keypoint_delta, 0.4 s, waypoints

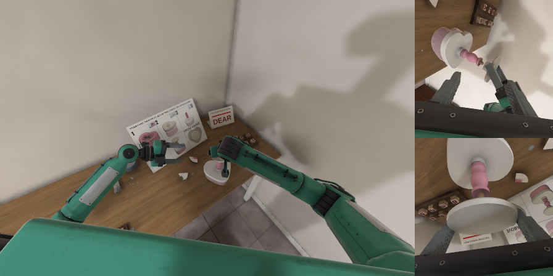R 62 574 428, -8 83 55, -99 1 -15, 98. L -123 544 396, 87 40 28, 31 -90 32, 75. Base. Camera 782, 0 74 67, 100 0 0

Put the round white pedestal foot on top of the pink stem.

R499506500490499499509499502 B500500500
